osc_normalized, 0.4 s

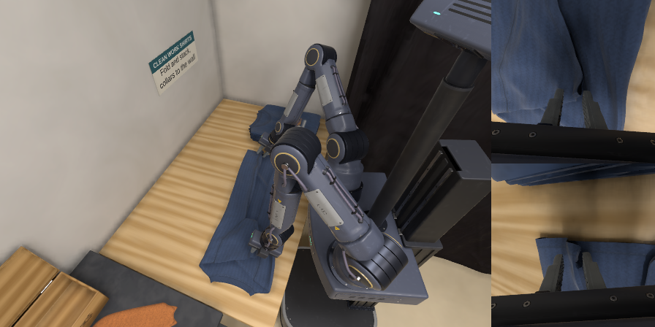R 369 -448 33, 47 -15 -87, -85 20 -49, 26. L 361 72 40, 31 -10 -94, -92 22 -33, 26. Base. Camera 328 483 980, 9 -67 -74, -100 -9 -5

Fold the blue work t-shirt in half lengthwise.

[-0.084, 0.038, 0.197, -0.006, 0.161, 0.146, 0.52, -0.026, -0.020, 0.224, -0.009, 0.085, 0.131, 0.52, 0.000, 0.000, 0.000]
